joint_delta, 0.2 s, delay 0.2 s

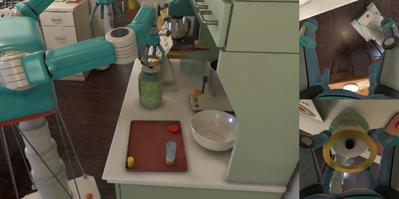R joints 95 32 -67 64 93 -100 -173, 551 -113 1092, 1 -1 -100, -71 -71 0, 84, tips 0 -48 123, 49 0 123, 0 50 123, -48 0 123. L joints 119 45 -79 87 -58 98 -21, 420 91 1231, 0 0 -100, 0 -100 0, 126, tips 0 73 123, 73 0 123, 0 -73 123, -73 0 123. Torso joints 473. Base. Camera 116 -1025 1530, 36 76 -54, 91 -43 0

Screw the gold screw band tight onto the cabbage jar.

R491498496502495509570485t500532491i453500483m500452484r547500483 B500500500
